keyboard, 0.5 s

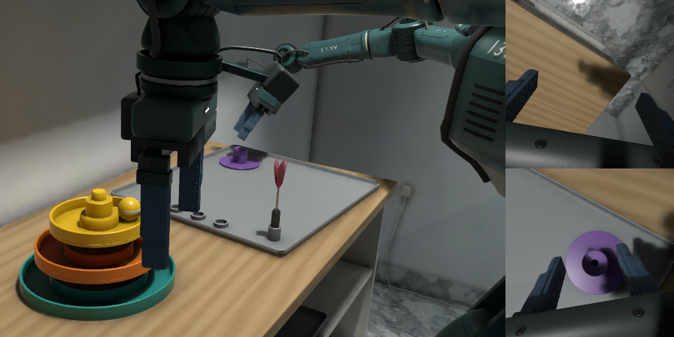R 2 421 1488, -49 87 -8, -16 0 99, 58. L -53 236 515, 0 100 0, -13 0 -99, 110. Base. Camera 511, 2 33 94, 100 -7 0

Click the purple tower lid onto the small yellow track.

R> f41 w1
